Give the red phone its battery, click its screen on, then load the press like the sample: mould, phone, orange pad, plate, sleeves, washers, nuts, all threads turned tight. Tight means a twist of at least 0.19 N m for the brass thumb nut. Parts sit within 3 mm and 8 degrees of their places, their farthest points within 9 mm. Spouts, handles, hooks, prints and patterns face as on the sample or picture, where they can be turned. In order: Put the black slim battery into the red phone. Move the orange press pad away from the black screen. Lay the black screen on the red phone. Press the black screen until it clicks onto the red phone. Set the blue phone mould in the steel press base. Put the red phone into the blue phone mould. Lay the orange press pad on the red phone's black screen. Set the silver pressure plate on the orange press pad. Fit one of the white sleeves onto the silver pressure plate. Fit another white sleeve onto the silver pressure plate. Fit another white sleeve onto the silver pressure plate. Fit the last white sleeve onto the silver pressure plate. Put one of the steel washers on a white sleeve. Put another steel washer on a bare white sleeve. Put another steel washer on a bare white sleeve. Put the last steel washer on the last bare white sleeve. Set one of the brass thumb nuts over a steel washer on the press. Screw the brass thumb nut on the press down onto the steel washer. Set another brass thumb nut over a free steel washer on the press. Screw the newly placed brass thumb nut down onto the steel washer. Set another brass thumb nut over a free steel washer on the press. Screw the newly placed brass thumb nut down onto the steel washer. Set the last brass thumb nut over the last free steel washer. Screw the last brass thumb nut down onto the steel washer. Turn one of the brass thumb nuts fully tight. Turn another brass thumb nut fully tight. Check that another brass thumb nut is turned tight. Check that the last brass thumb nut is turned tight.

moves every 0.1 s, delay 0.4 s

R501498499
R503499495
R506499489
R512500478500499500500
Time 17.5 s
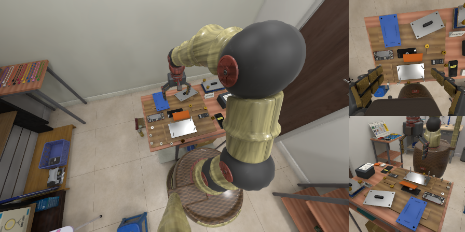C562 R502662371500600500598500521132e532534289

R517499466
R521500456500499500500
R523500452500498500500
R524502451
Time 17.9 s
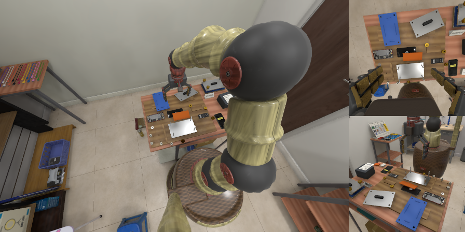C562 R504662369500600500598500521132e533534287

R524502452500499500500
R523502453499499500500
R522501455499498500500
R518501463
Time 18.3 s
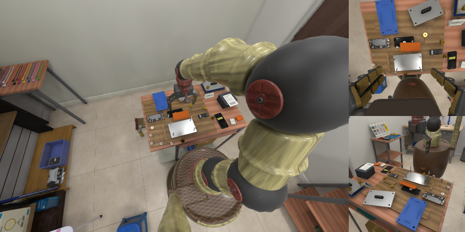C562 R512663351500600501597500524132e538531274

R513500474
R508499487
R504499496
hold
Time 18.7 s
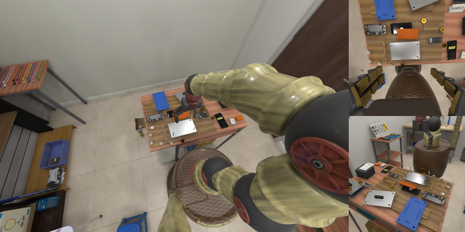C562 R521664333499600501597500526132e544529256

hold
hold
R501498498
hold
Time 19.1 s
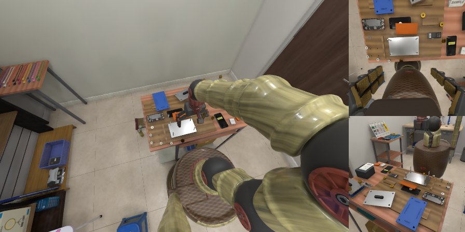C562 R523664328500600500597500526132e545530249

R502497498
R502497498
hold
hold
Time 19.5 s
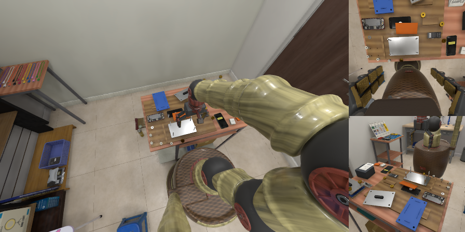C562 R523664328500600500597500526132e545530249

hold
hold
hold
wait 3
R502499500
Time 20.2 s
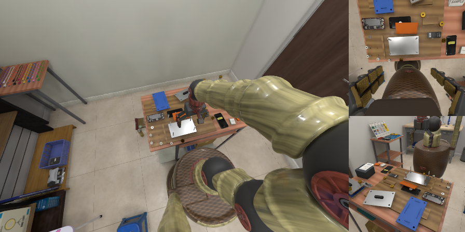C562 R523664327500600500597500526132e546530249

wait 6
R501500499
R501505499e500505502
R501511499e500513501
R501518499e500519501
R501522499e499521503
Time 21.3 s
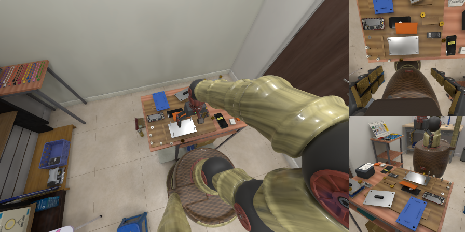C562 R523664328500600500597500526132e546530249

R502524499e499521505
R502522499e499521503
R501520499e500521501
R501519499e500521501
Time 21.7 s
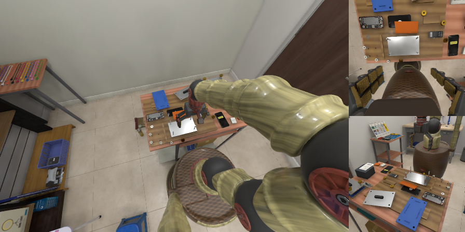C562 R523664328500600500597500526132e545529249

R501518499e500520501
R501517499e500520500
R501518499e500520501
R501518499e500520501
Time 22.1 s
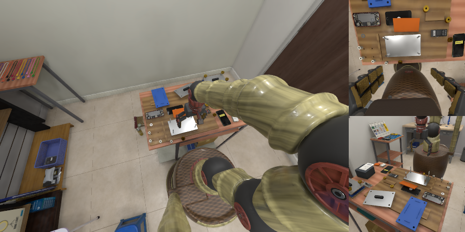C562 R523666328500600500597500526132e545529250

R502519499e500520501
R502520500e500520501
R501519499e500521501
R501518499e500520500
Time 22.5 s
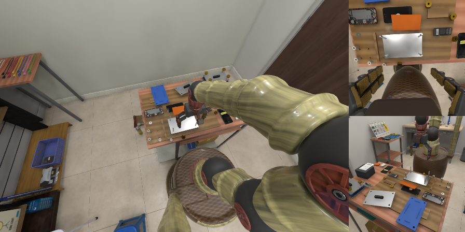C562 R523665328500600500597500526132e545530250

R501518499e500520500
R501517499e500520500
R501512500e501520497
R501505500e501513496
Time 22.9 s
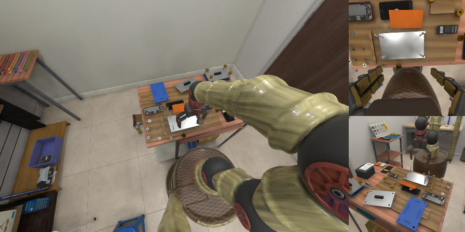C562 R523666328500600500597500526132e545529250

Re500504499
hold
hold
hold
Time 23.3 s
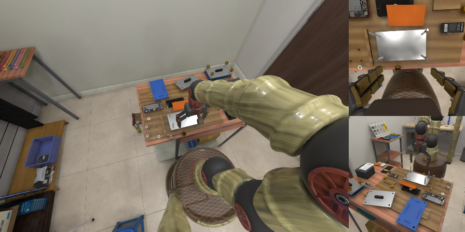C562 R523664328500600500597500526132e545529249

R502493500500501500500
R504488502500503500460
R510488510500511500460
R518492519500521500460
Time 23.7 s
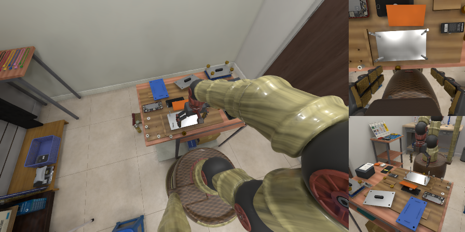C562 R523664328500600500597500526132e546530249

R526496530500531500500
R532499537500539500500
R536500541500543499500
R537499542501544498460
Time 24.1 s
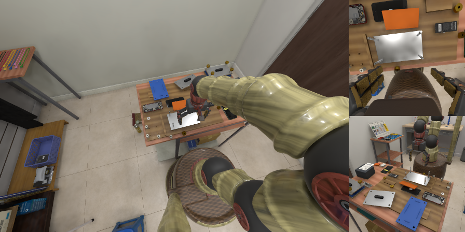C562 R526660331500600500599500515132e546530249

R537498542501545498460
R536499541501545499460
R535501540501543499460
R532505537501539499461
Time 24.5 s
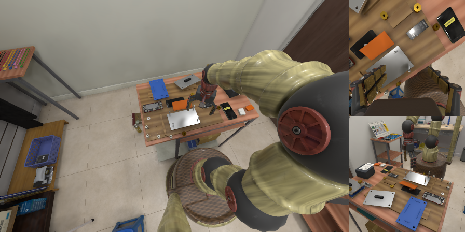C562 R539660346499600499592501460115e543529260

R524515527501530499500
R516525517501520499500
R508526508501510499500
R502519503
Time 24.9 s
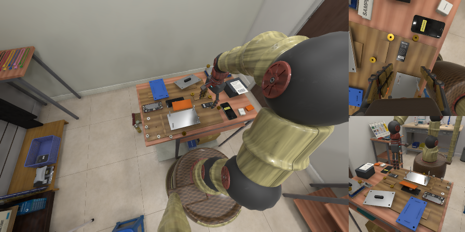C562 R553661363499600499550500414078e545531276

R499509499
R499502498
hold
hold
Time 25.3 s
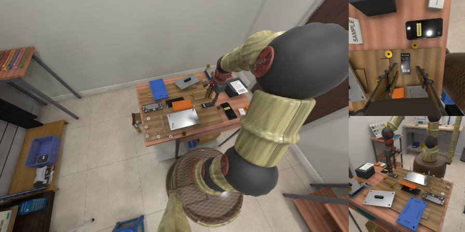C562 R559670370499600499527499404053e548535288

hold
hold
hold
R499498500
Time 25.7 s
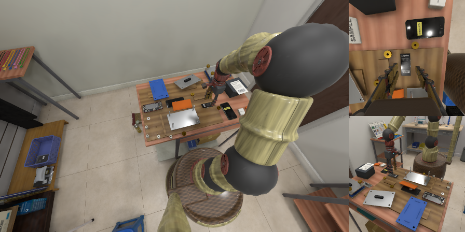C562 R558672370500600500527500404053e548535290

hold
hold
R500499499
hold
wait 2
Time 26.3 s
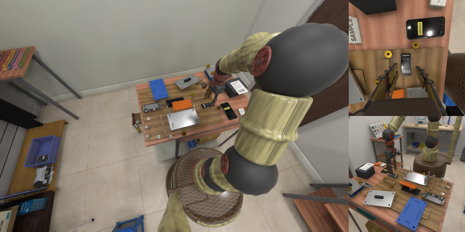C562 R558672370500600500527500404053e548535290

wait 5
R500503499499500499500
R500509500498500499500
R500517502497500499500
R501522502496500500500
R501520501
R500513499
R500505498
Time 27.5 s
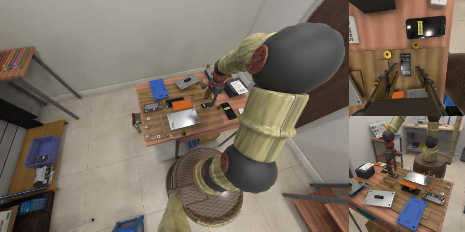C562 R558674371501600498527498404053e548536292

hold
hold
R500499500500500499479
hold
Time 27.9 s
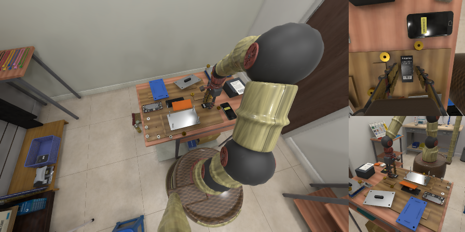C562 R558682371500600495527495404053e549540299

hold
R500498498
hold
R500498499
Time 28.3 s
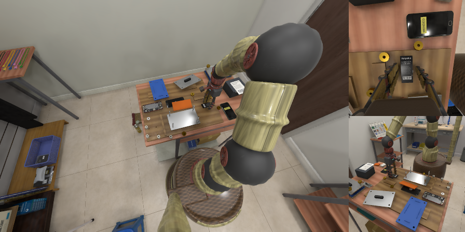C562 R558682371501600495527495404053e549540300

hold
hold
R500499499500500500495
hold
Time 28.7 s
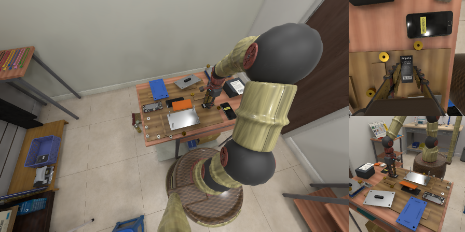C562 R558682371501600495527495404036e549540300

hold
hold
hold
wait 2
R500491499
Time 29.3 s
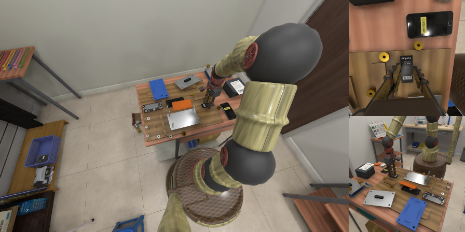C562 R558682371501600495527495404036e549540300

R498481499
R490468499
R480462498
R464467497
R451478497500500500500
R444491497
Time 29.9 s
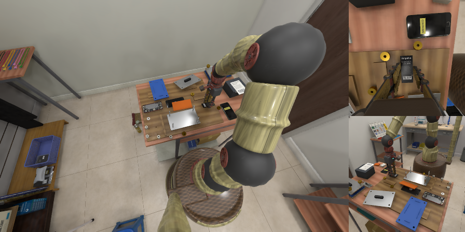C562 R558679371501600495527495404036e548539297

R442496497501500501500
R442499497501500501500
R442499496
R442499496
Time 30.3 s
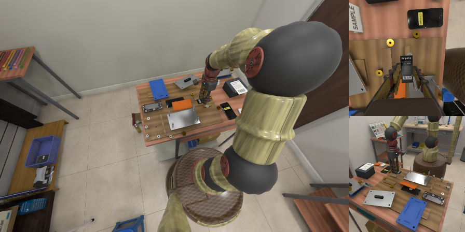C562 R545667370502600495527495404036e543535290

R442499497501500501500
R442499497
R442500496
R442499496500501500500
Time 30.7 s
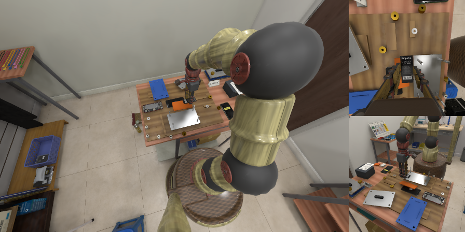C562 R521666369503600496527495404036e537535289

R442499497
R442499497501500501500
R444501497
R452506497501500501500
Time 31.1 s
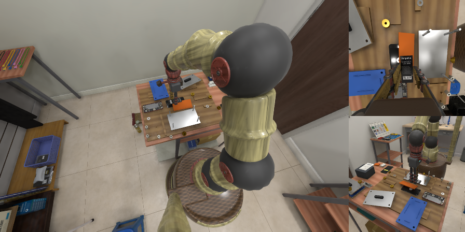C562 R497666368504600497527496404036e529536291

R462513498
R478517498
R491517499
R499510499
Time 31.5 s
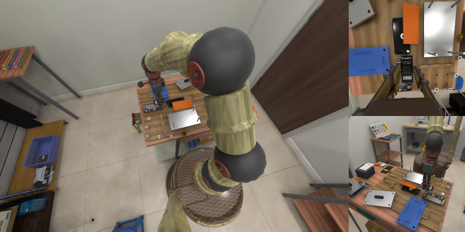C562 R476666366505600498527497404036e519539295

hold
hold
hold
hold
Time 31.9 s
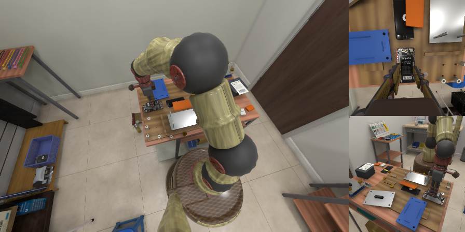C562 R462673366505600498526497404036e512543299

hold
R502498500
hold
hold
hold
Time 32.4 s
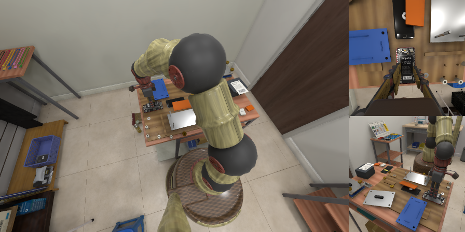C562 R462674365504600498526497404036e512543299

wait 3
R501501501
R500505503501500502500
R499509505501500503500
R499511505502500503500
R500510503
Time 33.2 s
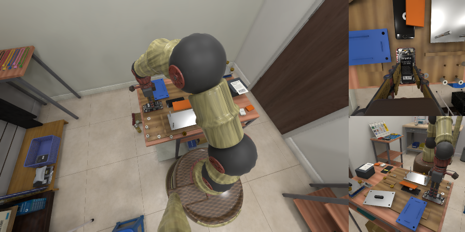C562 R462674366504600498526497404036e512543299

R501508500501500501510
R502503499500500501508
hold
R501499499500500500500
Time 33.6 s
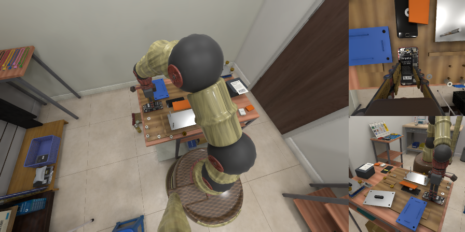C562 R461678368501600499526499404036e511545301

hold
hold
hold
hold
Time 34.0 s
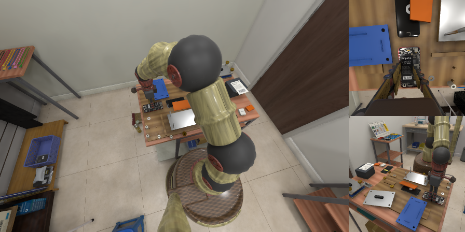C562 R462680368500600500526500404037e511545302

R502491500
R504483500500500500532
R514474500501500500500
R526471499502501500500
